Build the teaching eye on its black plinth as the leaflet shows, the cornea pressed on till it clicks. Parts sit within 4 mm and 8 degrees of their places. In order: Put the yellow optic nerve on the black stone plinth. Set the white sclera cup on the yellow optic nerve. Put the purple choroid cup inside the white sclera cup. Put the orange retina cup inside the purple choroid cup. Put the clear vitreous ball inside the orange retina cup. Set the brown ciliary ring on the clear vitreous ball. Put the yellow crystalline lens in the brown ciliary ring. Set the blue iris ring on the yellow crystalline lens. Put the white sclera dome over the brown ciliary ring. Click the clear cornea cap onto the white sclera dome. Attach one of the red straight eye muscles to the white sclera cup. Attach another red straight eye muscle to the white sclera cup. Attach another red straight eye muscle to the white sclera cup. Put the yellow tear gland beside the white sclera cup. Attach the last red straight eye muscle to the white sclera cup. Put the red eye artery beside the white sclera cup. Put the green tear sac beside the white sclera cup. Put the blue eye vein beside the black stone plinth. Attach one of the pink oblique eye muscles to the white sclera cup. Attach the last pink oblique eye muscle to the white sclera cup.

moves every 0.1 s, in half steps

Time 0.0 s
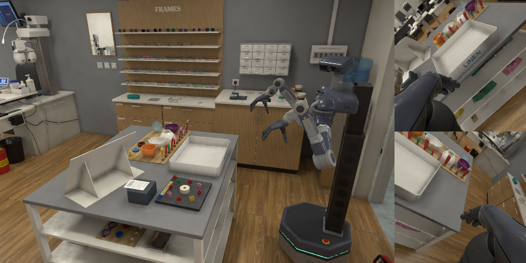C522 R610647700500600500410500543096t515488623i521606624m504606625r487607622l472604602e678649658 L608654589500600500590500457096t515512623i521394624m504394625r487393622l472396602e664667552

R504498502 L504498502
hold
R502496505499500502500
R499490513499502506500e490504511
R495484520500504509500e485506517
R494478526499504513500e484508519
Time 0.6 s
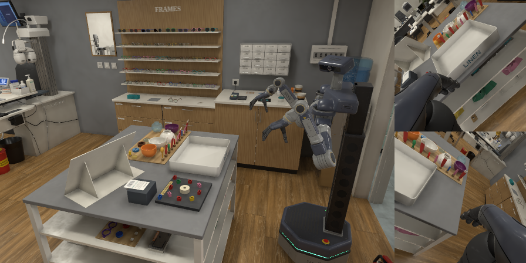C522 R609645703496600500411496545096t515488623i521606624m504606625r487607622l472604602e677650660 L608654589500600500590500457096t515512623i521394624m504394625r487393622l472396602e663667552

R494472532498504514500e478508527
R493466539499506517500e476512533
R492460545501506522500e472512540
R492454549502504525500e468514549
R494450550503504526500e467514555
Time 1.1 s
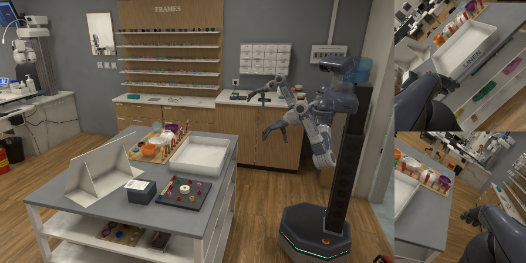C522 R605634715476597501415479549096t515488623i521606624m504606625r487607622l472604602e670653670 L608654589500600500590500457096t515512623i521394624m504394625r487393622l472396602e663667552

R498446552505504527500e468514563
R502444552507502528500e471518571
R506442549509500528500e473518576
R510442544511498527500e476522584
R513446537514496526500e481524593
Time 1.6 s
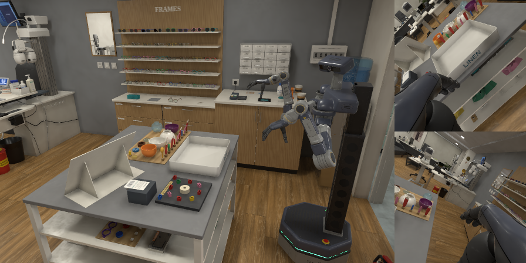C522 R605618728453587510424454546096t515488623i521606624m504606625r487607622l472604602e662658690 L608654589500600500590500457096t515512623i521394624m504394625r487393622l472396602e664667552

R516452532518492524500e488524596
R518462524521488521500e497524600
R522472515523486517500e505524602
R523484507524486511500e513522603
R524498500523484507500e521520605
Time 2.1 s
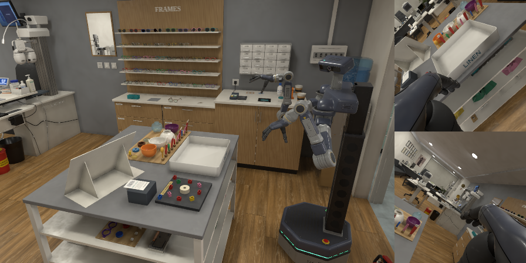C522 R609610732438576521429435525096t515488623i521606624m504606625r487607622l472604602e662664717 L608654589500600500590500457096t515512623i521394624m504394625r487393622l472396602e664667552

R523512498522482501500e530518605
R524520500521484499500e538512602
R524524505518486495500e545508601
R526528510513490495500e553500600
R527528517509496495500e557494595
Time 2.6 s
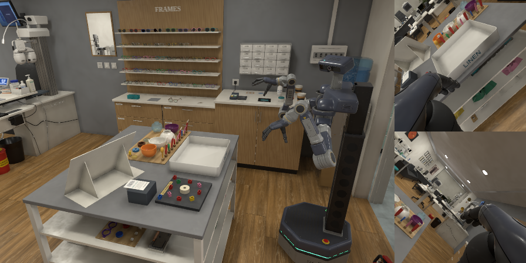C522 R615617733437573526425434505096t515488623i521606624m504606625r487607622l472604602e673667746 L608654589500600500590500457096t515512623i521394624m504394625r487393622l472396602e664667552

R527526523505500494500e560488592
R526526530503502495500e567482584
R528532535501504494500e574482577
R529540538498506490500e580480570
R530546539496508489500e583478563
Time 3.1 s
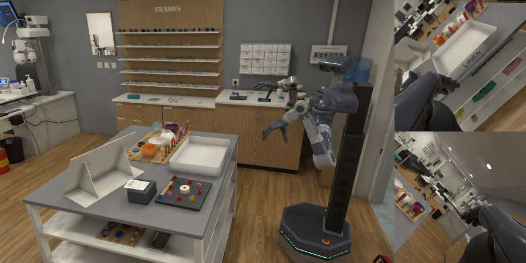C522 R622626742444577530420440507096t515488623i521606624m504606625r487607622l472604602e692663768 L608654589500600500590500457096t515512623i521394624m504394625r487393622l472396602e664667552

R533552538493510486500e587478559
R538558538492510485500e587478545
R539560538490510484500e590480538
R542564537486512482500e585480526
R546564535486514482500e583480521
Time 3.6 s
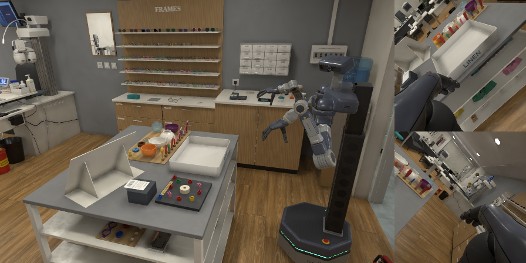C522 R633644752460587527414454521096t515488623i521606624m504606625r487607622l472604602e716657780 L608654589500600500590500457096t515512623i521394624m504394625r487393622l472396602e664667552

R547562531486514482500e577480514
R548560529484514482500e575482511
R548556525483514483500e570482506
R548552520484514486500e565484502
R545546517484514486500e557486500
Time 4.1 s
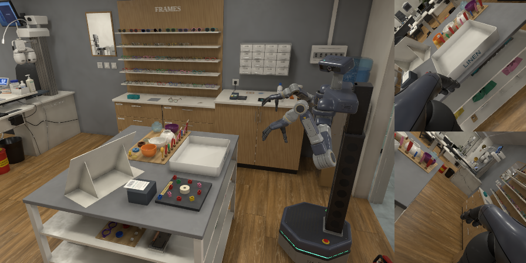C522 R646660759477596518412471538096t515488623i521606624m504606625r487607622l472604602e737653783 L608654589500600500590500457096t515512623i521394624m504394625r487393622l472396602e664667552

R542542515485514489500e553488496
R539536512487512490500e545490494
R533530509489510490500e537490495
R528524506490508493500e531492495
R521516503494506495500e523494498
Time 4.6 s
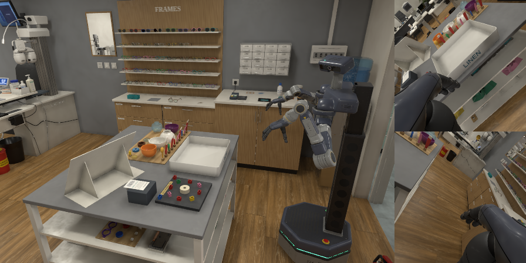C522 R655669761486599509415483550096t515488623i521606624m504606625r487607622l472604602e749650781 L608654589500600500590500457096t515512623i521394624m504394625r487393622l472396602e664667552

R514510502495504496500e512496499
R508506502498504499500e503498499
R504502500500502500500
R503498499
hold
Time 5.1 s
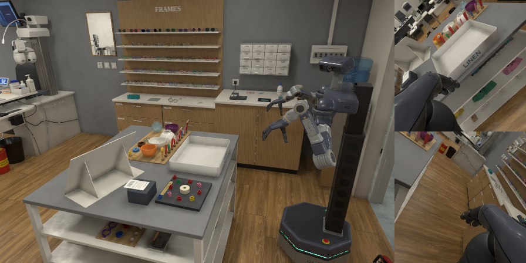C522 R656670761487599508415485551096t515488623i521606624m504606625r487607622l472604602e750649781 L608654589500600500590500457096t515512623i521394624m504394625r487393622l472396602e663667552

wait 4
R504498500
hold
hold
hold
L501500498
L502504496500498500500
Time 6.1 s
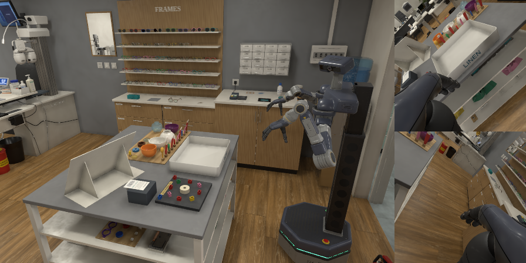C522 R657670761487599508415485551096t515488623i521606624m504606625r487607622l472604602e751649781 L608654589500600500590500457096t515512623i521394624m504394625r487393622l472396602e663667552

L504516491502496496500
L508530482502492492500
L512546475503488488500
L515560472505484485500
L521574470504482482500
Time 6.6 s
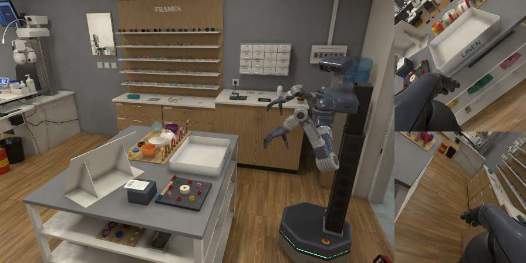C522 R657670761487599508415485551096t515488623i521606624m504606625r487607622l472604602e751649781 L611664584509600503594493465096t515512623i521394624m504394625r487393622l472396602e670673554

L528586469505480480500e560544524
L535596472508480477500e565548531
R503500499 L542604482509480476500e565554541
L547608493511480476500e563558554
L550608506513480477500e560558566
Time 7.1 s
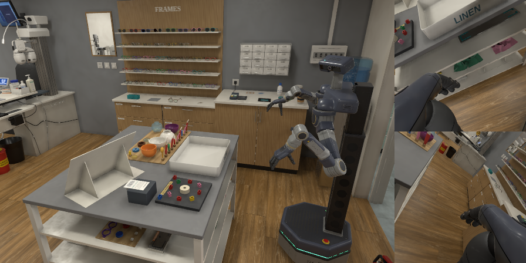C522 R657670761487599508415485551096t515488623i521606624m504606625r487607622l472604602e751649781 L621691579529595515595474482096t515512623i521394624m504394625r487393622l472396602e687688564

L550604521513482477500e553556576
L545598536514484480500e545552583
L538590551517488483500
L527578561517490488500
L512562568515492492500
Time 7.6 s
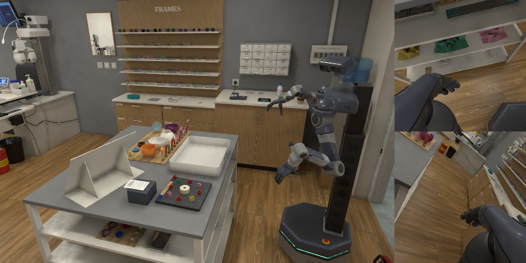C522 R657670761487599508415485551096t515488623i521606624m504606625r487607622l472604602e750649781 L632717591541585534591460490096t515512623i521394624m504394625r487393622l472396602e698702588

L499546572513494495500
L486532573513496500500e481524593
L472518569512496503500e468518591
L462504562508496506500e462512581
L456492552506498511500e456506570
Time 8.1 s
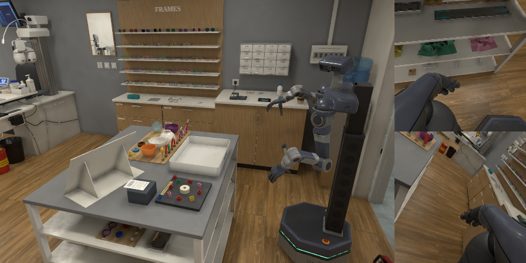C522 R657670761487599508415485551096t515488623i521606624m504606625r487607622l472604602e751649781 L627725611539580545592461490096t515512623i521394624m504394625r487393622l472396602e692708613

L452484541503498512500e454502560
L451478530503498512500e452498550
L454476523501498512500e455496539
L458476514499496511500e460496530
L464476510499498511500e467496522
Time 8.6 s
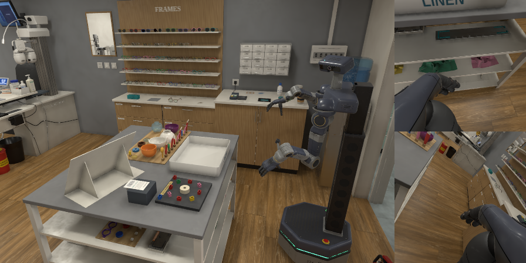C522 R657670761487599508415485551096t515488623i521606624m504606625r487607622l472604602e751649781 L613720619529583548595472491096t515512623i521394624m504394625r487393622l472396602e680707626

L473480505498498508500
L483486503499498506500
L493492501
hold
L501500498
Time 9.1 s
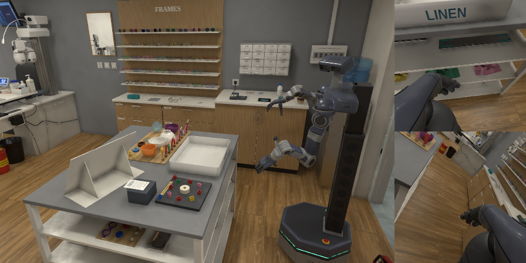C522 R657670761487599508415485551096t515488623i521606624m504606625r487607622l472604602e751649781 L609716620525585547597476493096t515512623i521394624m504394625r487393622l472396602e676707628

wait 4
L504500497
hold
hold
L501498498
hold
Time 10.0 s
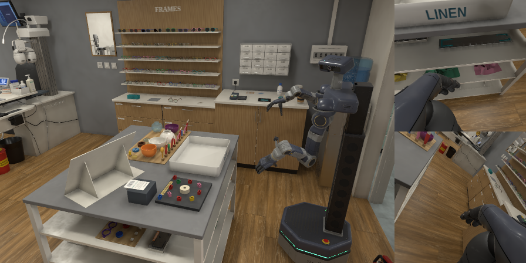C522 R657670761487599508415485551096t515488623i521606624m504606625r487607622l472604602e751649781 L609717620525585547597476493096t515512623i521394624m504394625r487393622l472396602e676707628

L502498496
L507492481495498502500
L515480458487496505500
L522464440479494508500
L523450427473492511500
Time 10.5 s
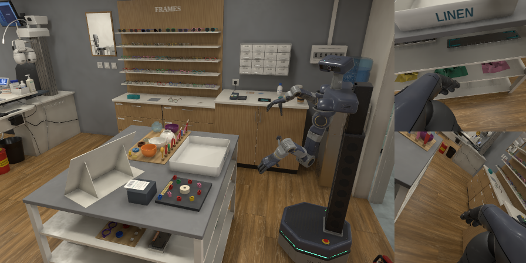C522 R657670761487599508415485551096t515488623i521606624m504606625r487607622l472604602e751649781 L611712612520589540598479497096t515512623i521394624m504394625r487393622l472396602e673706628

L516452441475496510500e478500476
L508464468483500508500e502506457
L505472485489500506500e513508453
L505472489490500507500e513506453
L505472489490502507500e510504454
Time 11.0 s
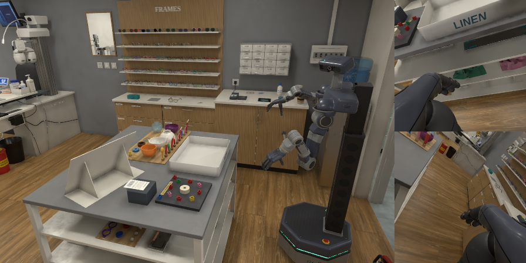C522 R657670761487599508415485551096t515488623i521606624m504606625r487607622l472604602e751649781 L614702602512596525599487502096t515512623i521394624m504394625r487393622l472396602e672707618

L502470496489504508500e509502453
L497464507490506511500e502500453
L494460513490506511500e497496450
L495458515489506510500e494492446
L490446531489510515500e480486440
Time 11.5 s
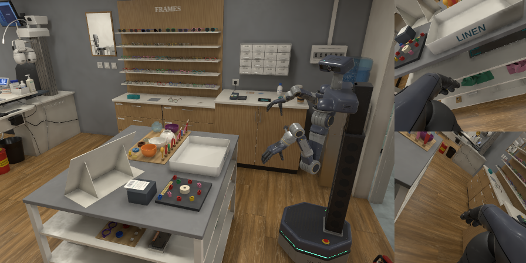C522 R657670761487599508415485551096t515488623i521606624m504606625r487607622l472604602e751649781 L612694603505599515600495499096t515512623i521394624m504394625r487393622l472396602e672707605

L480432552489516519500e457478431
L476430570491520520500e437468437
L473434580492520521500e424464460
L473438582495518520500e421464481
L472444579498518519500
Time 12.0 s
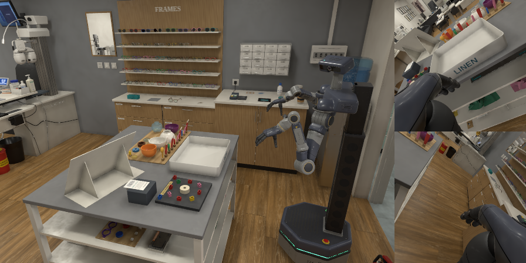C522 R657670761487599508415485551096t515488623i521606624m504606625r487607622l472604602e751649781 L605674622487599505597513482096t515512623i521394624m504394625r487393622l472396602e655698592

L477456569499516515500
L484468552501510512500
L492480527501506507500
L498492508
hold
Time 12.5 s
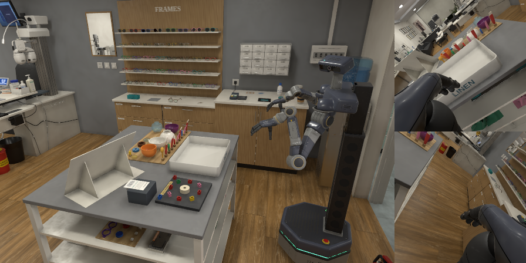C522 R657670761487599508415485551096t515488623i521606624m504606625r487607622l472604602e751649781 L600667634479598506594522473096t515512623i521394624m504394625r487393622l472396602e644693593

hold
R501496498 L501498498
R501486498e500488500 L501486498e501486498
R503470499e500472500 L501470498e501470498
R503460499e500462500 L501460498e502462501
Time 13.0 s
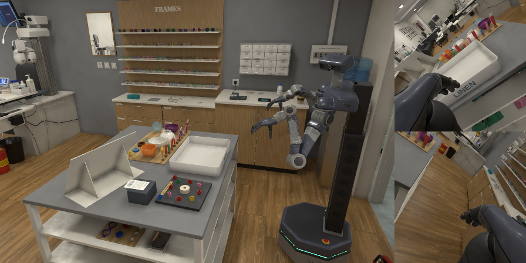C522 R657667761487599508415485551096t515488623i521606624m504606625r487607622l472604602e751646781 L600664634479598507594522473096t515512623i521394624m504394625r487393622l472396602e644689593

R503462499e500462500 L504462497e504464502
R501474498e500472500 L503474499e504474502
hold
L501498498
hold
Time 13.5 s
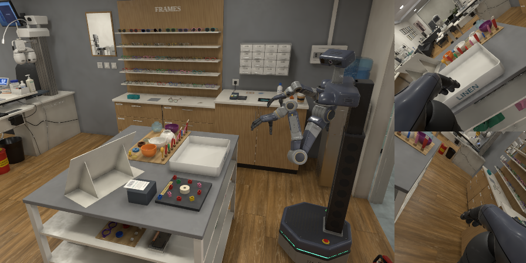C522 R657661761487599508415485551096t515488623i521606624m504606625r487607622l472604602e751640781 L600658634479598507594522473096t515512623i521394624m504394625r487393622l472396602e645684593

R503496499
hold
R503498499
B502497502
B504494505
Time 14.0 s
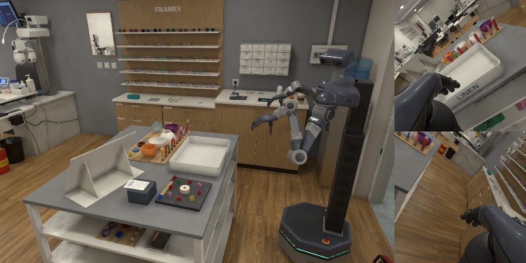C522 R657661761487599508415485551096t515488623i521606624m504606625r487607622l472604602e751640781 L600658634479598507594522474096t515512623i521394624m504394625r487393622l472396602e645684593

B506490509
B508486511
B511482514
B514478518
B516475521
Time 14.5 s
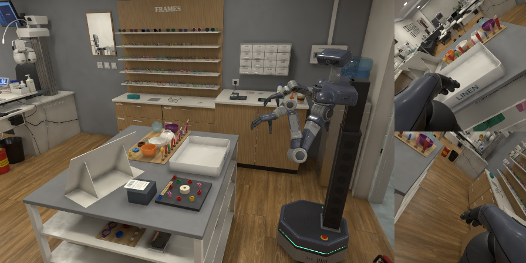C522 R650661768487599507413485547096t515488623i521606624m504606625r487607622l472604602e743640792 L600658638479598506595522478096t515512623i521394624m504394625r487393622l472396602e647684599

B518472523
B520468526
B522465529
B525462532
B527459534
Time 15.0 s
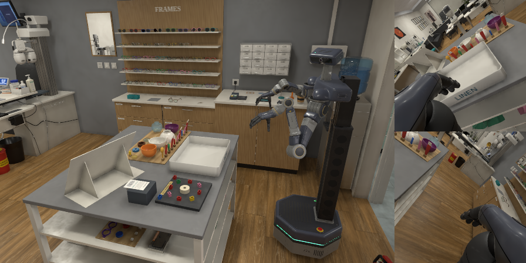C522 R636661781486599506409485538096t515488623i521606624m504606625r487607622l472604602e725640814 L599658646478598503597522488096t515512623i521394624m504394625r487393622l472396602e650684612

B528456536
B530454538
B532451541
B534449543
B535447544
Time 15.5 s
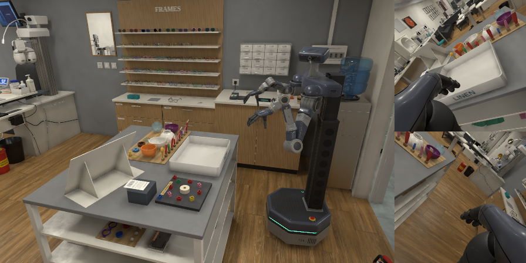C522 R612661796486599504404485523096t515488623i521606624m504606625r487607622l472604602e696640843 L597658658478598500598522503096t515512623i521394624m504394625r487393622l472396602e651684632

B536445546
B537443548
B539442549
B540441549
B540440550
